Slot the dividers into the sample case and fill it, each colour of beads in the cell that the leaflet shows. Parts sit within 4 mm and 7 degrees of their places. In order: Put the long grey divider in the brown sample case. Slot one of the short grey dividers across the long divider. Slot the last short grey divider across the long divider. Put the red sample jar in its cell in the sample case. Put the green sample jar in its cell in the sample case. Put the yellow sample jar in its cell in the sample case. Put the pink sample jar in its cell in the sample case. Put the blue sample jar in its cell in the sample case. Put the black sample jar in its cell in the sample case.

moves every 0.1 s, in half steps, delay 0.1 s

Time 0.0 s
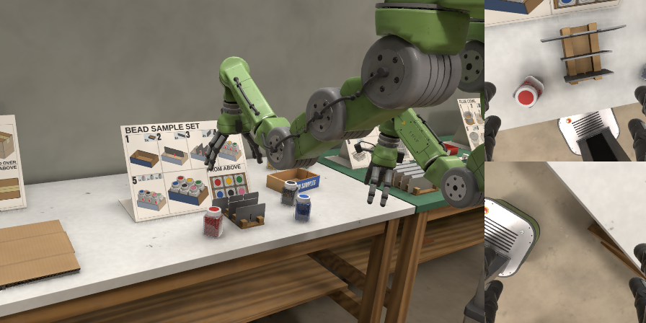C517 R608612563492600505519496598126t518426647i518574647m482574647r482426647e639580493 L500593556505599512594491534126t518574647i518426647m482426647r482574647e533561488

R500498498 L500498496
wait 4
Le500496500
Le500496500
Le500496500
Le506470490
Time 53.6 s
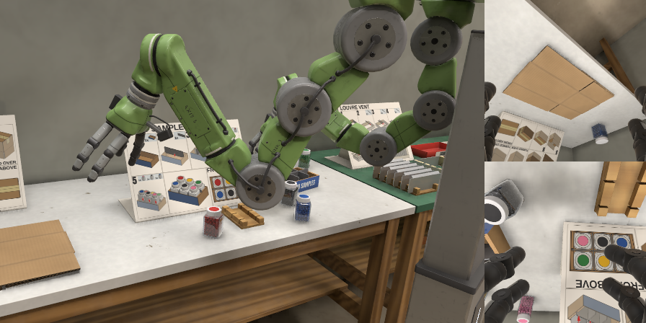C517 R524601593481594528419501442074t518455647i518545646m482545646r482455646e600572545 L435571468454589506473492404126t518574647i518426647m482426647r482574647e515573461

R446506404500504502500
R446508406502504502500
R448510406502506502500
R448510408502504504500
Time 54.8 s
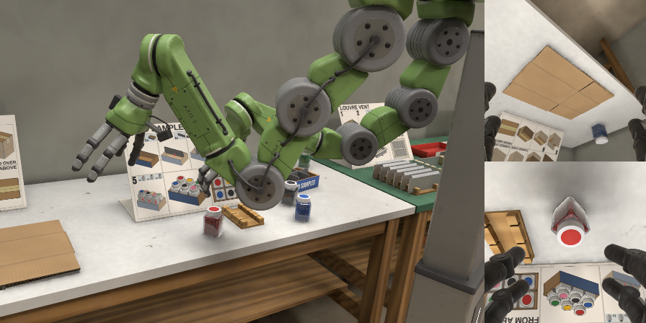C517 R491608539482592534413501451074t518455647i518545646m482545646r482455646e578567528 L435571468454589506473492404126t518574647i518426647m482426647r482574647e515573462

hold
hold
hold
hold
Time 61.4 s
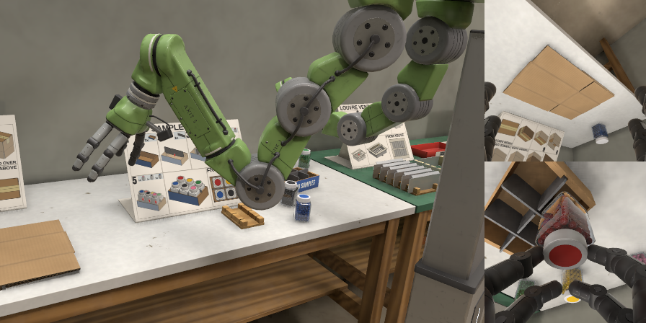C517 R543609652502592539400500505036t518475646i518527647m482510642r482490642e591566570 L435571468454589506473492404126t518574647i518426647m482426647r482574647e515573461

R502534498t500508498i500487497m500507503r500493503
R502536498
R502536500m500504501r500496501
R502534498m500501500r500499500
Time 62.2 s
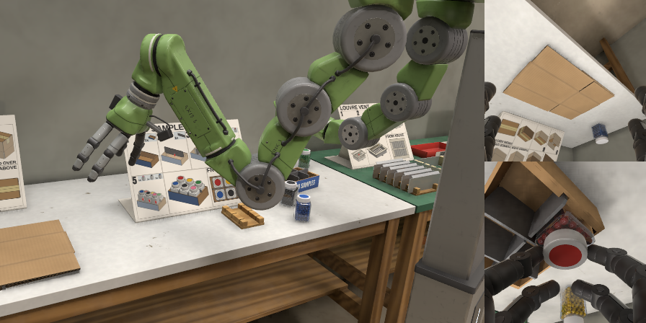C517 R543623652502592539400500505037t518474647i518527647m482513643r482487643e592569569 L435571468454589506473492404126t518574647i518426647m482426647r482574647e515573461

Rt500513496i500481495m500497499r500503499
Rt500509498i500488497m500504502r500496502
Rt500504499i500494499m500502501r500498501
Rt501500500i500499500m500500499r500500499
Rt500499500i500501500m500499499r500501499
Rt500499500i500501500m500501500r500499500
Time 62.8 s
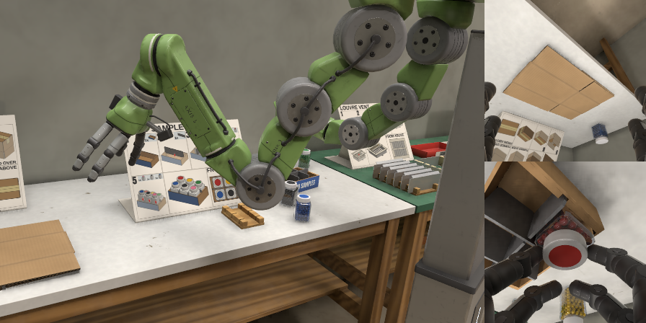C517 R543623652502592539400500505039t519473647i518528647m482510642r482489642e592569569 L435571468454589506473492404126t518574647i518426647m482426647r482574647e515573461

Rt500498500i500502500
Rt500497500i500502500m500503500r500497500
R504492500t500492500i500508500m500516503r500484503
R504478500t500488500i500513500m500524504r500476504
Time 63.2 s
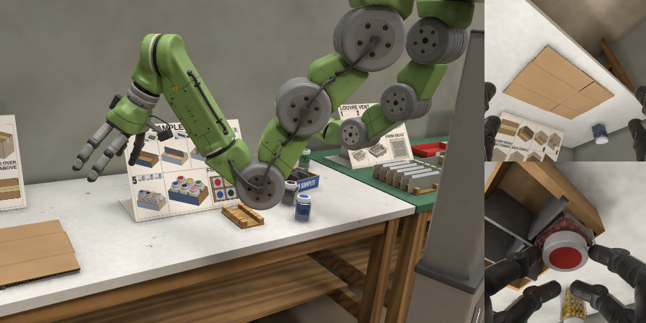C517 R543624652502592539400500505044t519470647i518530647m482513643r482487643e592569569 L435571468454589506473492404126t518574647i518426647m482426647r482574647e515573461

R508464500500496500500t500484500i500517500m500528503r500472503
R516452503500492502500t500489500i500512500m500521501r500480501
R532452509500482500500t500495500i500505500m500512500r500488500
R547462516500472500500
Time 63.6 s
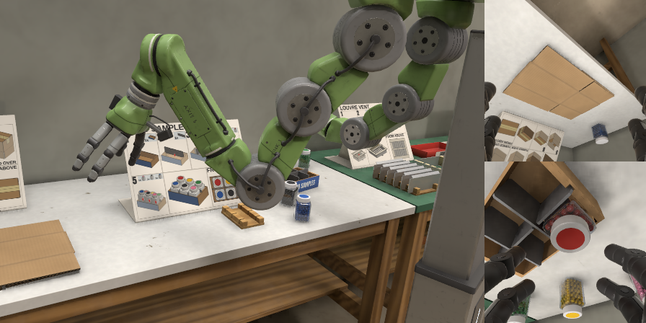C517 R545616652500592539400499501076t519454647i518546647m482542646r482459647e593569568 L435571468454589506473492404126t518574647i518426647m482426647r482574647e515573461

R559472518498466500500i500499500
R563478519498464500500m500501500
R563484519500464500500m500501500r500499500
R563488519500464500500
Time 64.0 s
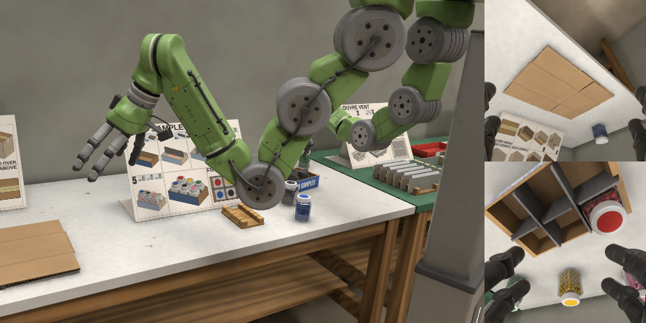C517 R556611656490592537403499476076t519454647i518546647m482545646r482455646e600570568 L436571468454589506473492404126t518574647i518426647m482426647r482574647e515573461

R559488518500466498500
R551490516500470498500
R542494512500476500500
R530494507500482500500
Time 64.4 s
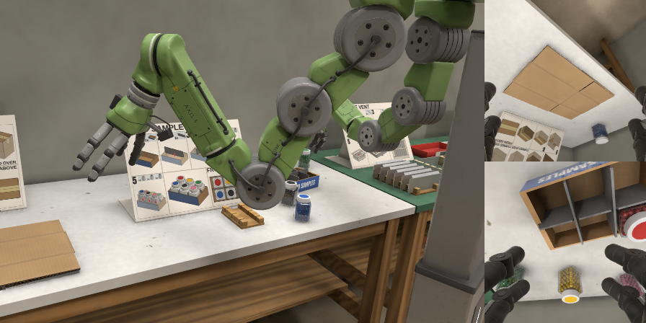C517 R567609659482592534411500455076t519454647i518546647m482545646r482455647e607570569 L436571468454589506473492404126t518574647i518426647m482426647r482574647e515573461

R518496505500490500500
hold
R504498500
R502498498
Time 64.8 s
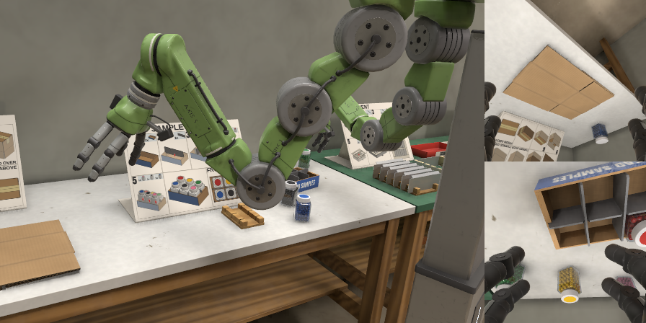C517 R570608661480592533414500449076t519454647i518546647m482545646r482455647e609570570 L436571468454589506473492404126t518574647i518426647m482426647r482574647e515573461

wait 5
B502497500
B506489500
R502500500 B513476499
B520464499
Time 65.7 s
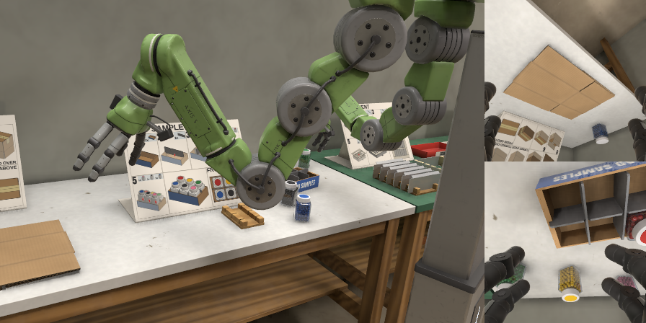C517 R571607661480592534414500449076t519454647i518546647m482545646r482455647e609570572 L436571469454589506473492404126t518574647i518426647m482426647r482574647e515573463

B526454499
B529448499
B531444498
B531445498
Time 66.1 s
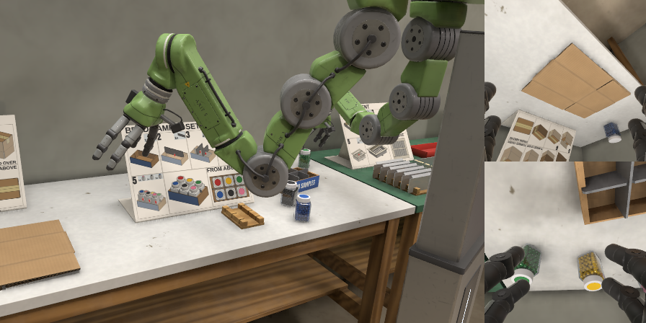C517 R575608682480592533414500449076t519454647i518546647m482545646r482455647e613570592 L440571490454589506473492404126t518574647i518426647m482426647r482574647e519573483

B529449498
B525456499
B520465499
B513476500
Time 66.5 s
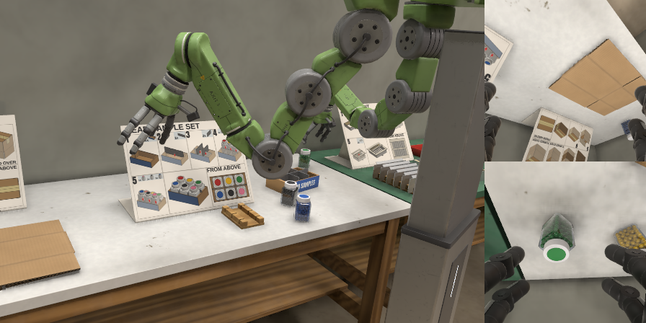C517 R581609707480592533413500450076t519454647i518546647m482545646r482455647e618570615 L445570516454589506472492404126t518574647i518426647m482426647r482574647e524573508

B506489500
hold
hold
hold
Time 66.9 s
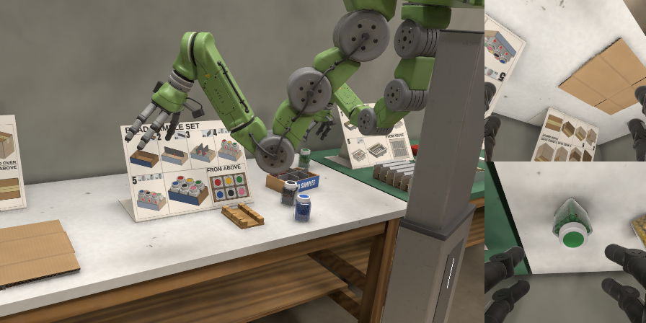C517 R582609714480592533413500450076t519454647i518546647m482545646r482455647e620570622 L446570523454589506472492404126t518574647i518426647m482426647r482574647e525573514

hold
R502504506498500500500
hold
hold
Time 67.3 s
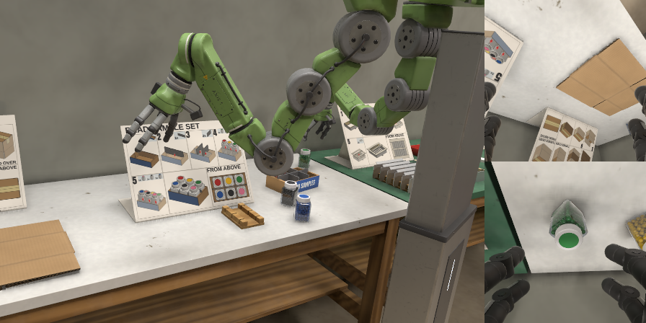C517 R582608712481592533413500450076t519454647i518546647m482545646r482455647e619570622 L445571521454589506472492404126t518574647i518426647m482426647r482574647e525573514

hold
hold
hold
R494504506t500505500i500496500m500495500r500505500
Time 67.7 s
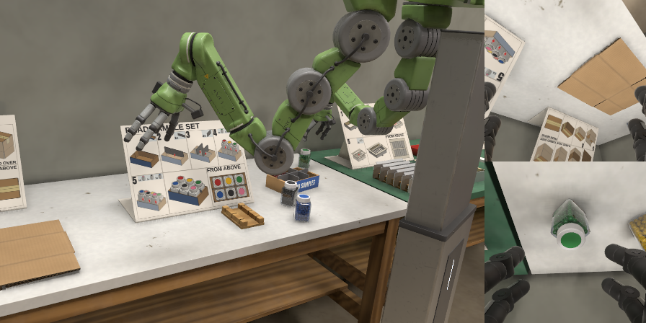C517 R582608713481593533414500450076t519454647i518546647m482545646r482455647e620570622 L446570522454589506472492404126t518574647i518426647m482426647r482574647e525573515

R485516517t500510500i500490500
R477532527t500505500m500495500r500505500
R475542529502502500500t500505499i500495499m500495500r500505500
R481544521i500497499m500495500r500505500
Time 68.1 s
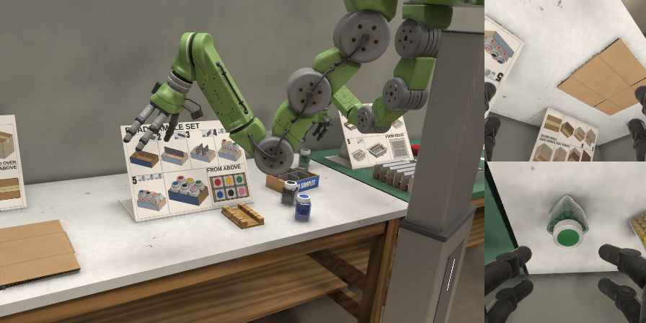C517 R579612716481593532414500450061t519461647i518538647m482541646r482459647e618569625 L446571522454589506472492404126t518574647i518426647m482426647r482574647e525573515

R488542511t500503500i500496500
R496538504t500509499i500487498m500488498r500512498
R500532500t500502500i500497500m500497500r500504500
R502518498t500498500i500503500m500501500r500499500
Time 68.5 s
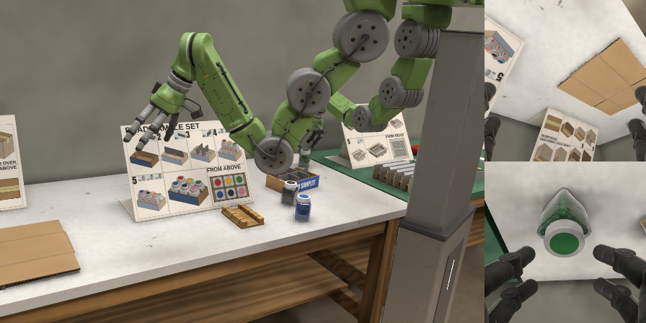C517 R576621720481593533413500450050t519466646i518532646m482534646r482466646e616569627 L446571522454589506472492404126t518574647i518426647m482426647r482574647e525573515

Rt500496501i500507501m500505501r500495501
R502500498
hold
Rt500503500i500497500m500497500r500503500
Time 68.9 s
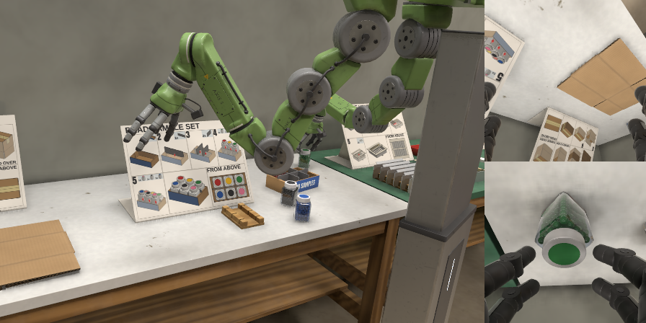C517 R576623719481592533413500451054t519465647i518535646m482535646r482465647e616570627 L446571522454589506472492404126t518574647i518426647m482426647r482574647e525573515

Rt500508500i500491500m500491500r500509500
Rt500512500i500488500m500488500r500512500
Rt500512500i500488500m500488500r500512500
Rt500503500i500499500m500499500r500501500
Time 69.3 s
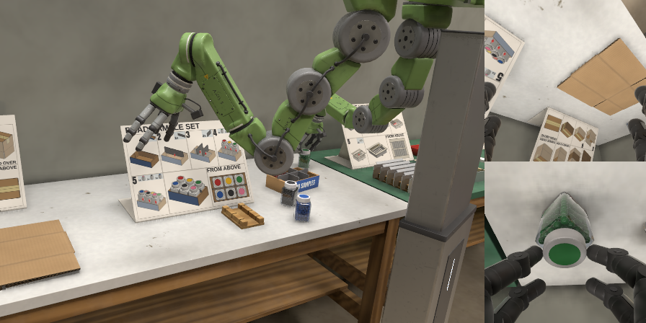C517 R576623719481592534413500451039t519473647i518528647m482526646r482474647e616570627 L446571522454589506472492404126t518574647i518426647m482426647r482574647e525573515

Rt500506498i500490497m500494498r500506498
R502498500t500511495i500481493m500487494r500514494
R502486500t500516494i500475491m500481493r500519492
R500470498i500477492m500486495r500514495
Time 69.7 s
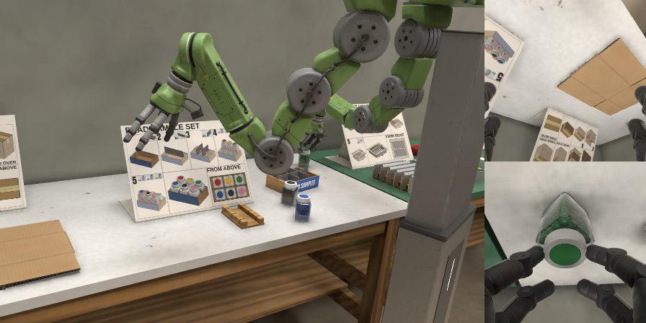C517 R576623719481592533413500451037t519474647i518527646m482516643r482485643e616570627 L446571522454589506472492404126t518574647i518426647m482426647r482574647e525573515

R499452488500504500500t500518494i500474491m500491497r500509497
R497442476500506500500m500496499
R494434462500510500500r500503499
R488430449498512500500
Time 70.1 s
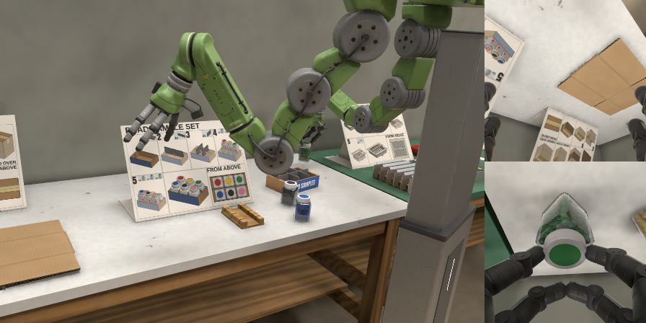C517 R575613717482592535412500453036t519474646i518526646m482507640r482494640e616569625 L446571522454589506472492404126t518574647i518426647m482426647r482574647e525573515

R485426437498516500500
R481426427498518500500
R479432417498520500500
R478442409498522500500
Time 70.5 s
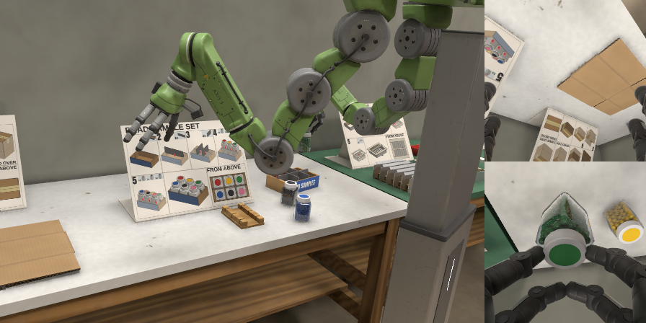C517 R572598703486592536407500464036t519474646i518526646m482507640r482494640e615570619 L446571522454589506472492404126t518574647i518426647m482426647r482574647e525573515

R478456403498522500500
R476468397498520500500
R474484395498520498500
R474498393498520498500
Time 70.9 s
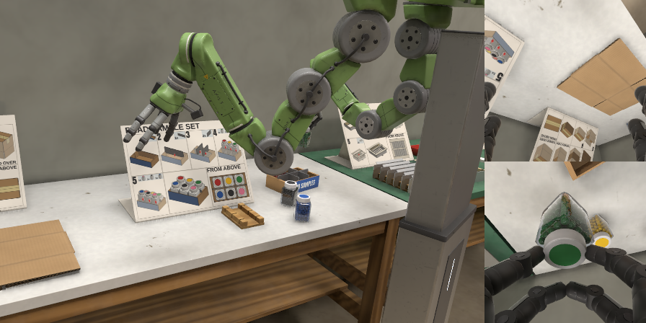C517 R567590683491592538402500478036t519474646i518526646m482507640r482494640e615570609 L446571522454589506472492404126t518574647i518426647m482426647r482574647e525573515

R474508393498520500500
R474512395498520500500
R474518395498520500500
R476522397498520500500
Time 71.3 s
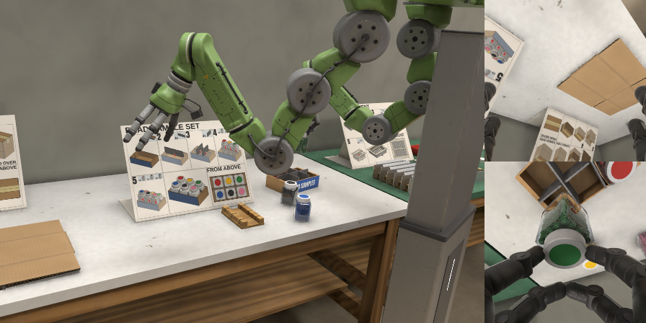C517 R561592662497592539400500492036t519474646i518526646m482507640r482494640e617572599 L445571522454589506472492404126t518574647i518426647m482426647r482574647e525573515

R480524407498518500500
R483522421498516500500
R488518441498512500500
R492512462498508500500
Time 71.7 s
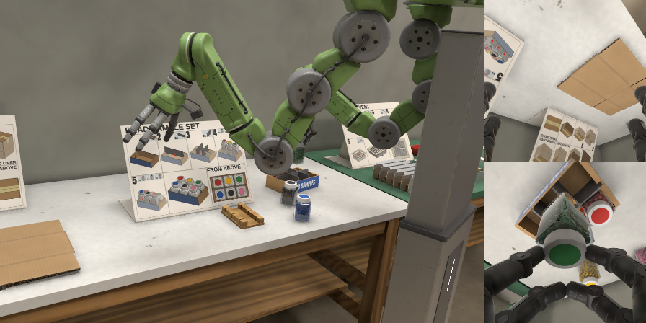C517 R557596644502592539400500505036t519474646i518526646m482507640r482494640e619573593 L445571522454589506472492404126t518574647i518426647m482426647r482574647e525573515

R497506480
hold
hold
hold
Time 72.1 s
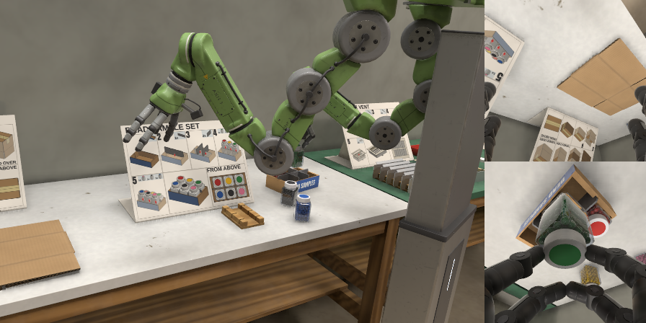C517 R556597640503592538400500507036t519474646i518526646m482507640r482494640e619573592 L445571522454589506472492404126t518574647i518426647m482426647r482574647e525573515

hold
hold
R504498502
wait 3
R507500514
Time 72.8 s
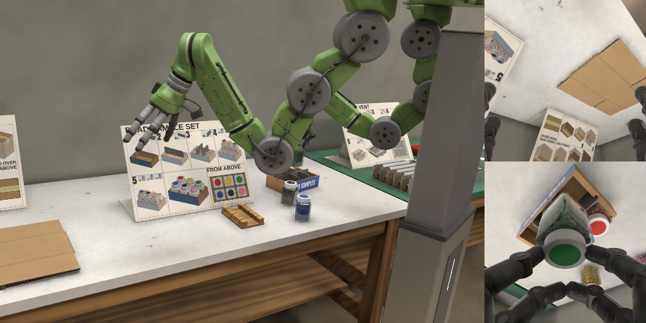C517 R556597640503593538400500507036t519474646i518526646m482507640r482494640e619573592 L445571522454589506472492404126t518574647i518426647m482426647r482574647e525573515

R513500531
R518498555
R523498573
R526498585
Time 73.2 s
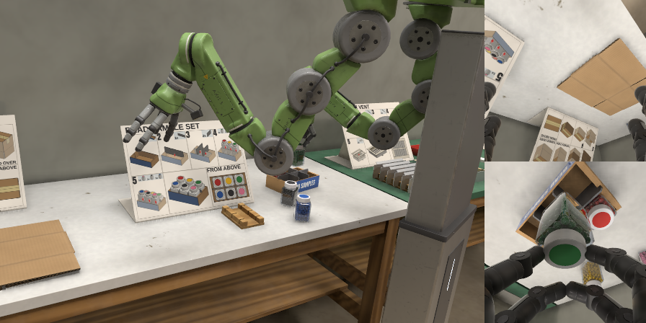C517 R558597646503593538400500507036t519474646i518526646m482507640r482494640e619573593 L445571522454589506472492404126t518574647i518426647m482426647r482574647e525573515

R526500587
R525502577502498502500
R521508563
R516518543
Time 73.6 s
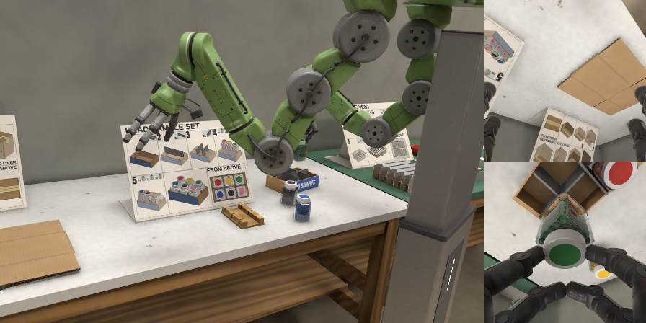C517 R562598664502593537400500506036t519474646i518526646m482507640r482494640e616574599 L445571522454589506472492404126t518574647i518426647m482426647r482574647e525573515

R509526524
R506536510
R504540502
R502542498
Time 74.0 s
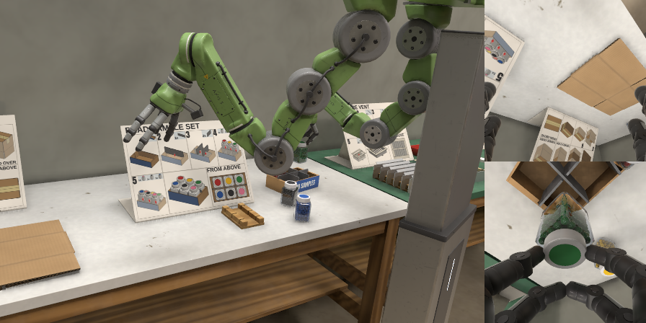C517 R564603670502593538400500506036t519474646i518526646m482507640r482494640e617576600 L446571522454589506472492404126t518574647i518426647m482426647r482574647e525573515

R502540498
R502542498
R502542500
R502542500
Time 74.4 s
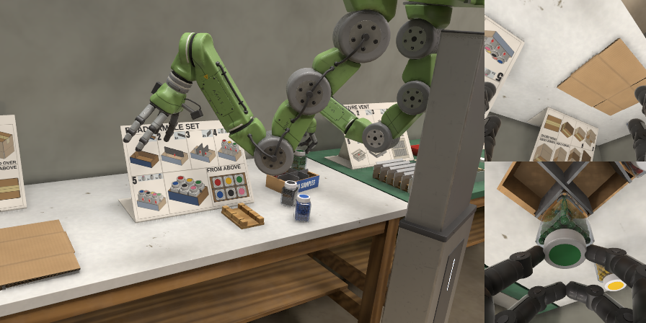C517 R564612670502592538400500506036t519474646i518526646m482507640r482494640e619578598 L445571522454589506472492404126t518574647i518426647m482426647r482574647e525573515

R504540500
R504538498
R502530498
R502518498
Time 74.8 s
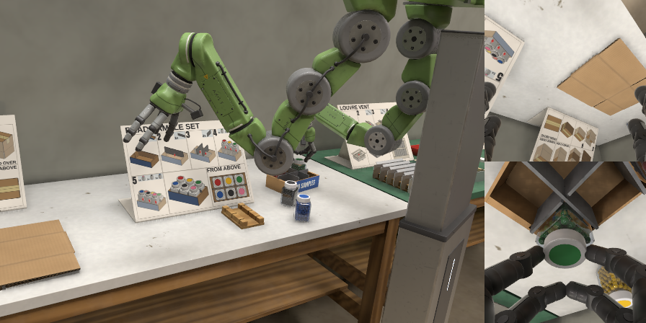C517 R564621670502592538400500506036t519474646i518526646m482507640r482494640e620580597 L445571522454589506472492404126t518574647i518426647m482426647r482574647e525573515

hold
hold
hold
R502500500
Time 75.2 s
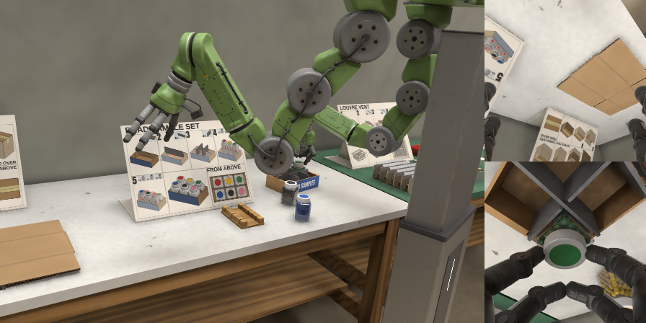C517 R564623670502592538400500506036t519474646i518526646m482507640r482494640e621580597 L446571522454589506472492404126t518574647i518426647m482426647r482574647e525573515

hold
hold
hold
R502498500
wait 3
Rt500517495i500476492
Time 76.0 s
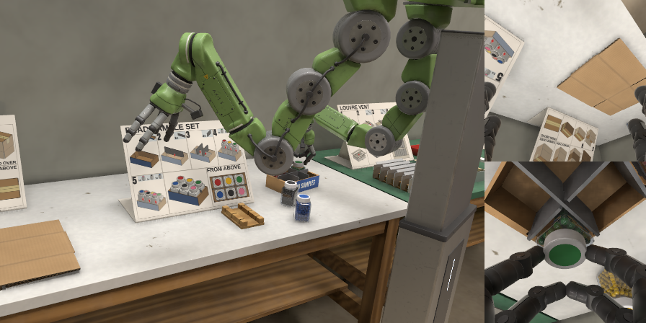C517 R564623670502592538400500506036t519474646i518526646m482507640r482494640e620580597 L445571522454589506472492404126t518574647i518426647m482426647r482574647e525573515

R504502500t500508498i500488497m500498500r500501500
R504504500t500499500i500500501m500501500r500499500
Ri500501500
Rt500498500i500501500m500502500r500498500
R504502500t500498500i500501499m500502500r500498500
R504498500t500497500i500503500m500504501r500497501
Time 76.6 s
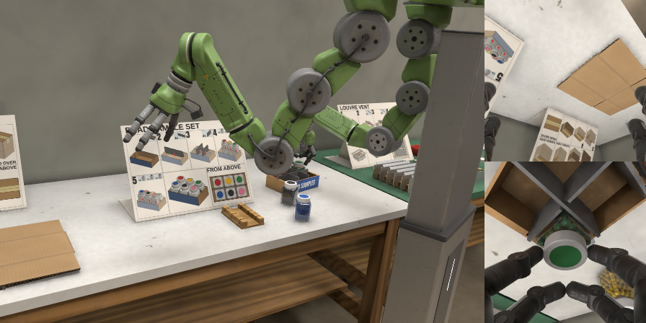C517 R564623670502592538400500506040t519472646i518529647m482508641r482492640e621580597 L445571522454589506472492404126t518574647i518426647m482426647r482574647e525573515

R504484500t500492500i500509500m500518504r500482504
R502468500t500487500i500515500m500526505r500473505
R500448504500498500500t500483500i500517500m500530504r500470504
R496438512500496500500t500489500i500511500m500521502r500478502
